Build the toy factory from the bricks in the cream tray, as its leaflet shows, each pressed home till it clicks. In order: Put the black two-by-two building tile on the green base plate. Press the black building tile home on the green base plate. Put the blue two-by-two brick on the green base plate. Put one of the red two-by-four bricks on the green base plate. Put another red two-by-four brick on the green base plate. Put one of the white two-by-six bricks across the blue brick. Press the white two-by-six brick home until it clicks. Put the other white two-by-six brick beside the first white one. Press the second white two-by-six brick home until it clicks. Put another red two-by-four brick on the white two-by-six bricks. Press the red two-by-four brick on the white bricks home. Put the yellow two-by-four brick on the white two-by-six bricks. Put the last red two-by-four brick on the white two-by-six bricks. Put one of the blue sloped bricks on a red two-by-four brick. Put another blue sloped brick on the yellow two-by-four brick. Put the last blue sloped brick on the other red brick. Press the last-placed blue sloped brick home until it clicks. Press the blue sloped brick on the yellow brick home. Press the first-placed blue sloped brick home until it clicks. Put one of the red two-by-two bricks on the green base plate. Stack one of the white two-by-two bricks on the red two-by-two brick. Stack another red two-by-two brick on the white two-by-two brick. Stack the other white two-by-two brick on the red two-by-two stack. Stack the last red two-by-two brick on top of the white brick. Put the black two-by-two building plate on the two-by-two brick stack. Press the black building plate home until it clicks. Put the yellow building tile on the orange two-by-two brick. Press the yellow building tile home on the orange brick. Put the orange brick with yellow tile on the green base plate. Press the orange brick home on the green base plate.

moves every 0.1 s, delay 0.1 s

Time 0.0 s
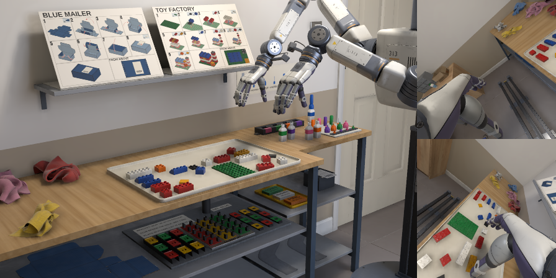C516 R543604744500600500419500441096t515488623i521606624m504606625r487607622l472604602e608496790 L562587636500600500581500559096t515512623i521394624m504394625r487393622l472396602e648569609

hold
L507500497e507496491
L519500492e515494481
L532499485e525491471
L544500480e536494464
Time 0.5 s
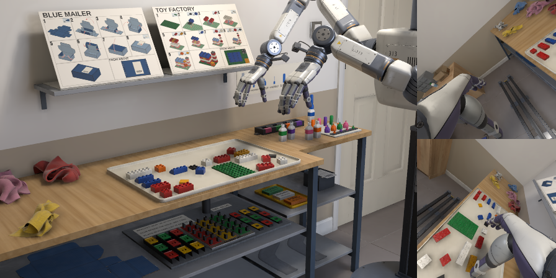C516 R543604744500600500419500441096t515488623i521606624m504606625r487607622l472604602e608496790 L569586633500600500581500559096t515512623i521394624m504394625r487393622l472396602e654567602

L550500477e541500464
L553500476e542504468
L552500477e543506472
L552500477e545506475
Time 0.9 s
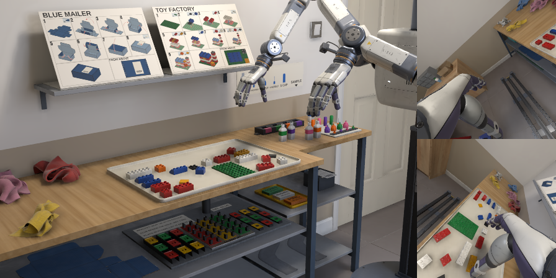C516 R543604744500600500419500441096t515488623i521606624m504606625r487607622l472604602e608496790 L591586623499600500581501559096t515512623i521394624m504394625r487393622l472396602e672568588

L552500476e549505477
L552500476e553504479
L552500476
L553500476
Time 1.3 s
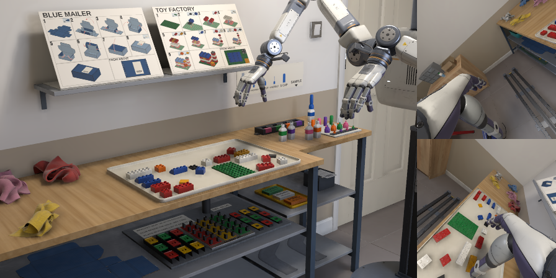C516 R543604744500600500419500441096t515488623i521606624m504606625r487607622l472604602e608496790 L613587613499600500581501559096t515512623i521394624m504394625r487393622l472396602e694569579

L552500477
L551500477
L551500477
L552500477
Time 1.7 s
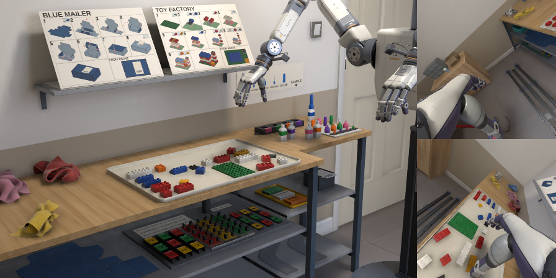C516 R543604744500600500419500441096t515488623i521606624m504606625r487607622l472604602e608496790 L635587602500600500581500559096t515512623i521394624m504394625r487393622l472396602e722569576

L552500477
L552500477
L552500477
L551499477
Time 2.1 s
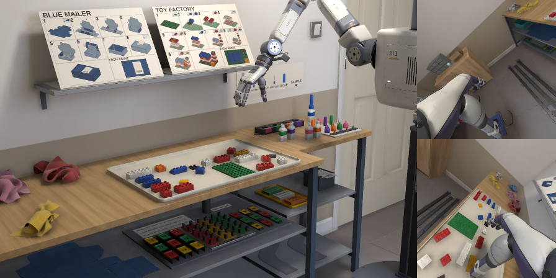C516 R543604744500600500419500441096t515488623i521606624m504606625r487607622l472604602e608496790 L657587592500600500581500559096t515512623i521394624m504394625r487393622l472396602e755561585

L545499480
L538499482
L528500487
L519501491
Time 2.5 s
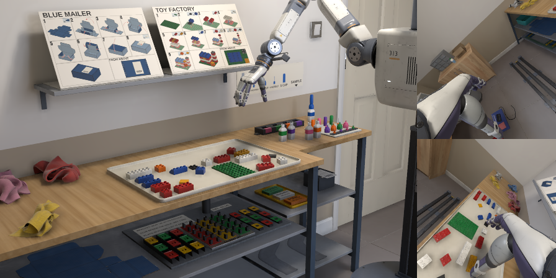C516 R543604744500600500419500441096t515488623i521606624m504606625r487607622l472604602e608496790 L674586585500600500581500559096t515512623i521394624m504394625r487393622l472396602e776549601

L510501494
L504500497
hold
hold
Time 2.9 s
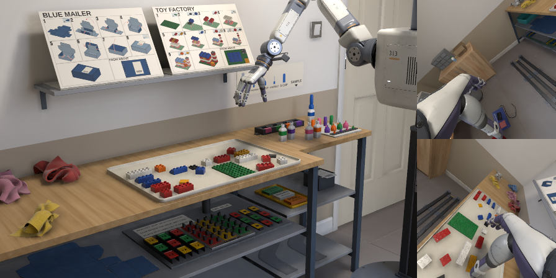C516 R543604744500600500419500441096t515488623i521606624m504606625r487607622l472604602e608496790 L676587583500600500581500559096t515512623i521394624m504394625r487393622l472396602e779548604

R500499500
R500494500e500495500 L500495500e499498499
R500486500e500487500 L500486500e499490499
R500479500e501480500 L500478500e499481499
R500475500e503477500 L500474500e499479499
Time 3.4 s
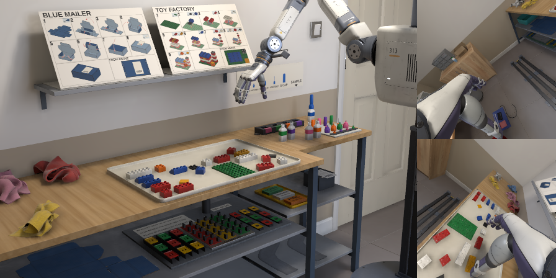C516 R543598744500600500419500441096t515488623i521606624m504606625r487607622l472604602e608491790 L676581583500600500581500559096t515512623i521394624m504394625r487393622l472396602e778544604

R500476500e502478500 L500476500e499480499
R500478500e501479500 L500478500e500480500
R500480500e500480500 L500481500e500480500
R500481500e499480500 L500482500e500479500
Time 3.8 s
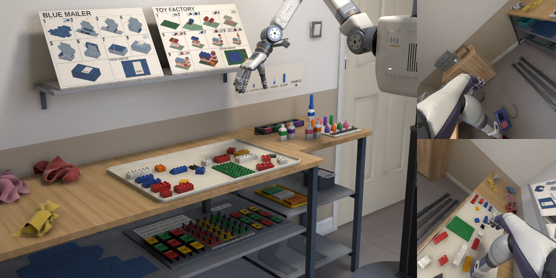C516 R543588744500600500419500441096t515488623i521606624m504606625r487607622l472604602e609481790 L676571583500600500581500559096t515512623i521394624m504394625r487393622l472396602e778535604

R500487500e495483500 L500487500e501479501
hold
hold
hold
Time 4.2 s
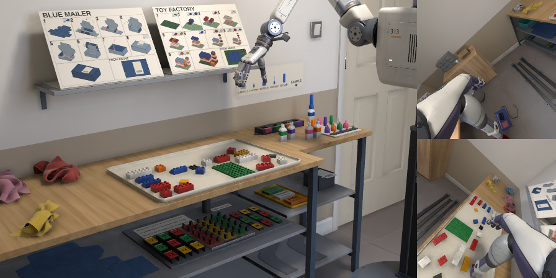C516 R543585744500600500419500441096t515488623i521606624m504606625r487607622l472604602e608477790 L676568583500600500581500559096t515512623i521394624m504394625r487393622l472396602e779530604

hold
hold
hold
R500500500
R499501498498499501500
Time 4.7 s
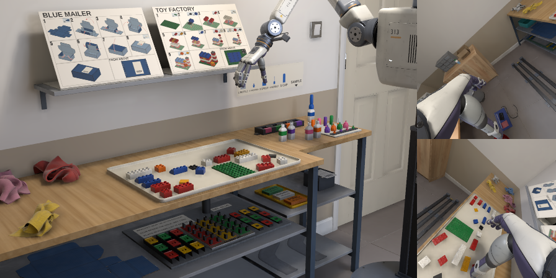C516 R543585744500600500419500441096t515488623i521606624m504606625r487607622l472604602e608477790 L676568583500600500581500559096t515512623i521394624m504394625r487393622l472396602e779530604

R498503494497499502500
R497504492495499503500
R497505489494498505500
R496505487492498506500
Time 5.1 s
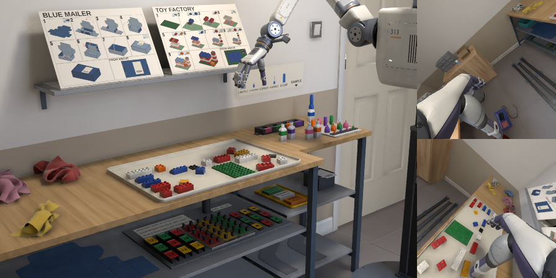C516 R542586741496600495420494440096t515488623i521606624m504606625r487607622l472604602e606481794 L676568583500600500581500559096t515512623i521394624m504394625r487393622l472396602e779530604

R496505485491498507500e493522521
R495505484491499508500e492526523
R494505483491500508500e491531524
R493505483490501509500e491534524
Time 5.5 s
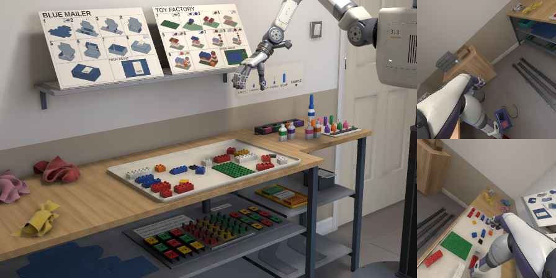C516 R539588734486597482423478440096t515488623i521606624m504606625r487607622l472604602e603492803 L676568583500600500581500559096t515512623i521394624m504394625r487393622l472396602e779530604

R493505482490502510500e490539523
R494505482491504510500e490544522
R495506483492506509500e491548521
R496507484493507508500e492552518
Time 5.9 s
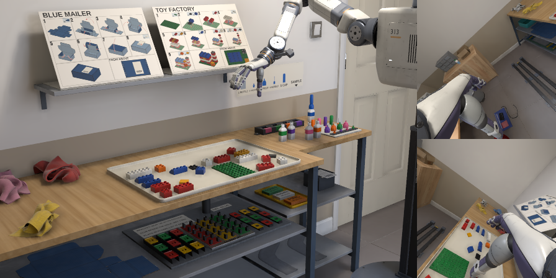C516 R536590726471591470425459447096t515488623i521606624m504606625r487607622l472604602e599510812 L676568583500600500581500559096t515512623i521394624m504394625r487393622l472396602e779530604

R497508485494508507500e492555514
R498510486496509506500e493557511
R501511487498509504500e494559505
R504513487499509502500
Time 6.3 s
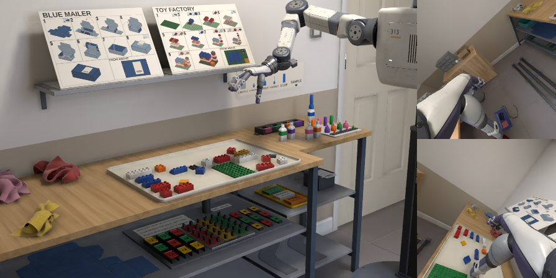C516 R534594720459586468424449460096t515488623i521606624m504606625r487607622l472604602e596534817 L676568583500600500581500559096t515512623i521394624m504394625r487393622l472396602e779530604

R508515486501509500500
R511517486503508497500
R515517485504507495500
R519518483505505493500e501557482
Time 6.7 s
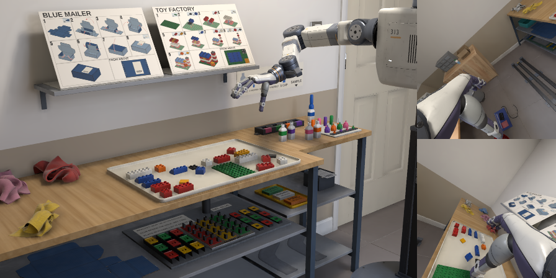C516 R538600714457587475419451469096t515488623i521606624m504606625r487607622l472604602e595559814 L676568583500600500581500559096t515512623i521394624m504394625r487393622l472396602e778530604

R523518482506503492500e503556479
R525516482507501491500e504552476 L500500500
R528514481507499490500e505548473
R530512481507496489500e507544471
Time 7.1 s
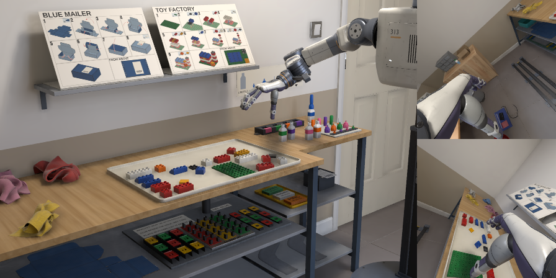C516 R548608707468593485412465468096t515488623i521606624m504606625r487607622l472604602e596582804 L676568583500600500581500559096t515512623i521394624m504394625r487393622l472396602e778530604

R531511482507495489500e507539471
R530508482507494490500e506534470
R529505483506492491500e507530470
R528503484505491491500e508526472
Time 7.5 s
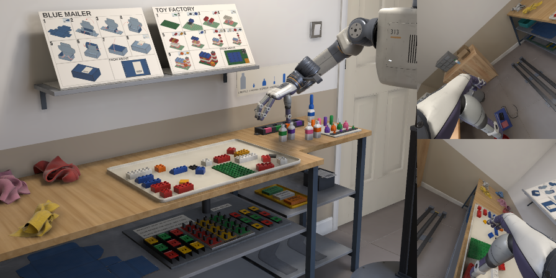C516 R562612699484598492411482458096t515488623i521606624m504606625r487607622l472604602e599597791 L676568583500600500581500559096t515512623i521394624m504394625r487393622l472396602e778530604

R527502486505492492500e507522474
R524500488504492493500e507518476
R520500490503492495500e506515480
R517499492503493496500e505512483
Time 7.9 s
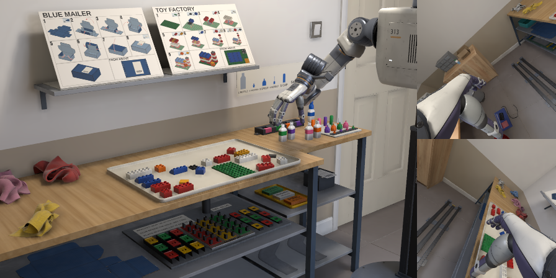C516 R573613694495600497416495447096t515488623i521606624m504606625r487607622l472604602e602605781 L676568583500600500581500559096t515512623i521394624m504394625r487393622l472396602e778530604

R513499494502495497500e504508486
R508499496501497497500e503505491
R505500498e501503495
Re500501498
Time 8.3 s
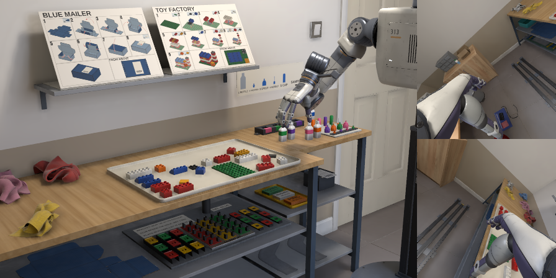C516 R578613691500600500419500441096t515488623i521606624m504606625r487607622l472604602e603608777 L676568583500600500581500559096t515512623i521394624m504394625r487393622l472396602e778530604

hold
hold
hold
B502500497
B506500491
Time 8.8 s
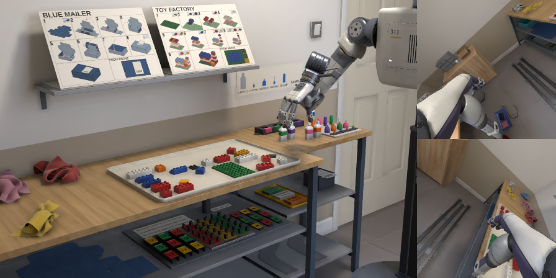C516 R578613692500600500419500441096t515488623i521606624m504606625r487607622l472604602e603608777 L676568583500600500581500559096t515512623i521394624m504394625r487393622l472396602e778530604

R499500500 B511500485
B515500480
B519500474
B523501468
